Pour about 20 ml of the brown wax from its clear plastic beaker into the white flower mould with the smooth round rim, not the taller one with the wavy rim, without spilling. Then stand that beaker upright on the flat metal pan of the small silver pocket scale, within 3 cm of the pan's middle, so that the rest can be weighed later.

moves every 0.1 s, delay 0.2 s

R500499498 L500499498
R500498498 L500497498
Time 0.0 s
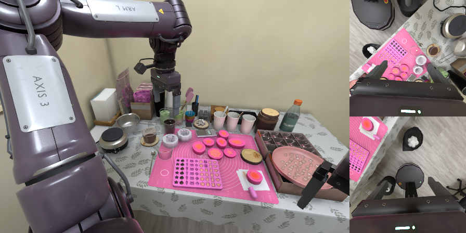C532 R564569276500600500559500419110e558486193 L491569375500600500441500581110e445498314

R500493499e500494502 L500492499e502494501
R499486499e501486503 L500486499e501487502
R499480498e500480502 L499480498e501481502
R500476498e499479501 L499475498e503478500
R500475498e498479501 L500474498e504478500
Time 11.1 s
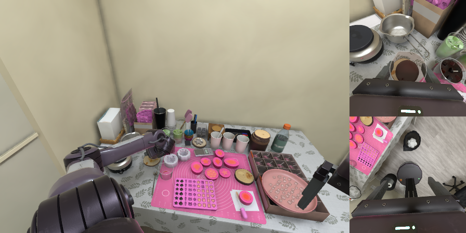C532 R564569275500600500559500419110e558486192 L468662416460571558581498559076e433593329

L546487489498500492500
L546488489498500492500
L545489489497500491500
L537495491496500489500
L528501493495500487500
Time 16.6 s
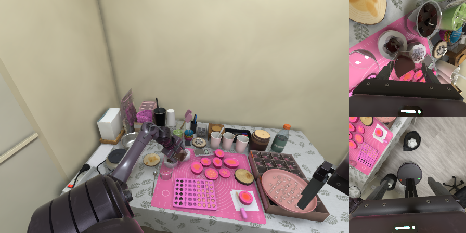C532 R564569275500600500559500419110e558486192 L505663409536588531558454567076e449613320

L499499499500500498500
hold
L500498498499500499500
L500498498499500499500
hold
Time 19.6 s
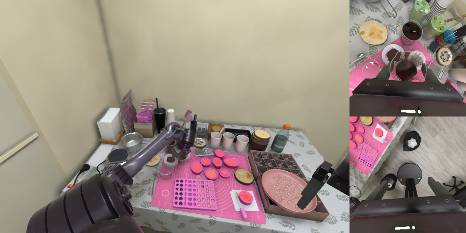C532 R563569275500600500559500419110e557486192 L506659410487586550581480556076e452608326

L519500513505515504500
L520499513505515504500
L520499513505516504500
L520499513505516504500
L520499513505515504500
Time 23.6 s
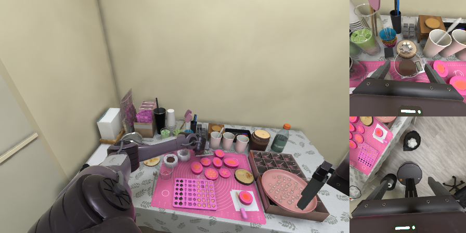C532 R563569275500600499559500419110e557486192 L535660426517569570597500476094e456593339

L497468488499500501503
L498473490e496498500
L498479491500500500500
L498488494
hold
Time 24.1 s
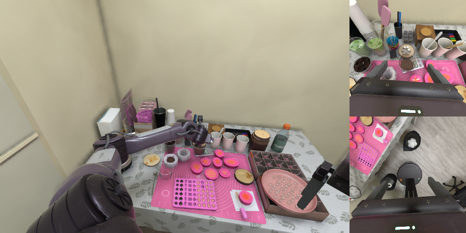C532 R563569275500600500559500419110e557486192 L534642419517570570597501476109e449588339

hold
hold
L500499499
hold
hold
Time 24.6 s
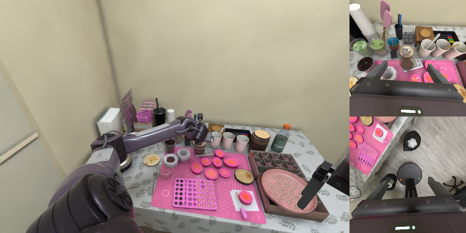C532 R563569275500600500559500419110e557486192 L533640418517569570597501476109e448587339

hold
hold
hold
hold
hold
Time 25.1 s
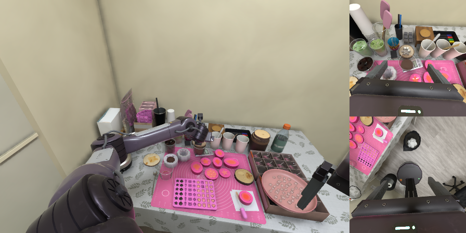C532 R563569275500600500559500419110e557486192 L533640418517569570597501476109e448588339

hold
hold
hold
hold
hold
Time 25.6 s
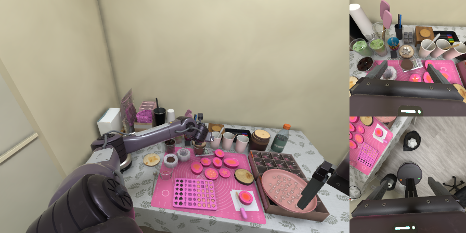C532 R563569275500600500559500419110e557486192 L533640418517569570597501476109e448588339

hold
hold
hold
hold
hold
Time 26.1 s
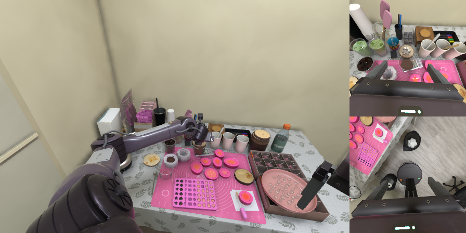C532 R563569275500600500559500419110e557486192 L533640418517569570597501476109e448588339

done
